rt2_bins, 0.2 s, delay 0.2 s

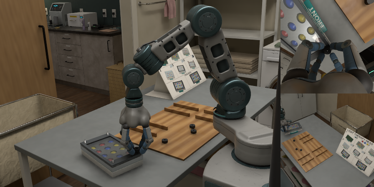R 432 149 73, 0 0 -100, -100 2 0, 32, tips 0 -26 158, 25 0 157, 0 25 157, -25 0 157. Base. Camera -276 959 634, 61 -73 -32, -78 -63 -5

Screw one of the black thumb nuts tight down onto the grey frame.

0 128 128 128 128 129 159 222 128 130 128 126 128 128 128 126 128 130 128 128 128 128 128
